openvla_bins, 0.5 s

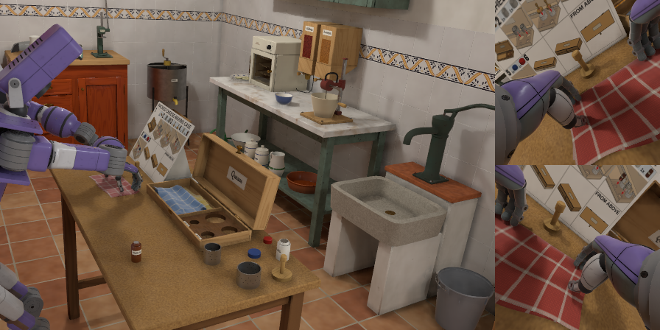R -493 92 2081, -6 93 36, 81 -17 56, 34, tips 14 22 125, 21 71 125, 4 71 126, -13 72 121. L -590 37 2208, -6 93 37, -81 17 -55, 34, tips 15 -22 124, 21 -72 126, 4 -72 125, -12 -72 122. Base. Camera 877, 8 -93 -35

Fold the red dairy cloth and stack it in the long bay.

128 128 128 128 128 128 51 128 135 128 128 120 128 128 120 128 128 122 128 128 128 128 128 128 128 34 128 125 128 128 134 127 128 134 128 128 135 128 128 128 128
